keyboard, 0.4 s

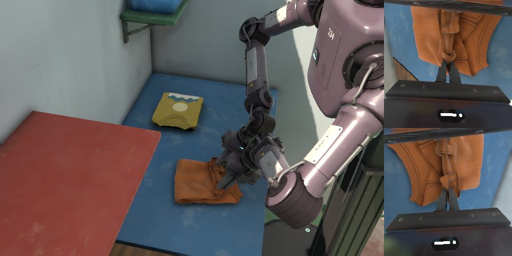R 119 933 955, -56 83 0, -83 -56 0, 4. L 118 933 844, -56 83 0, 83 56 0, 7. Base. Camera 987, 1 64 77, 100 -2 0

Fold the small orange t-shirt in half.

R> d2 f4 j1 x4 L> d2 f4 s1 j1 x1
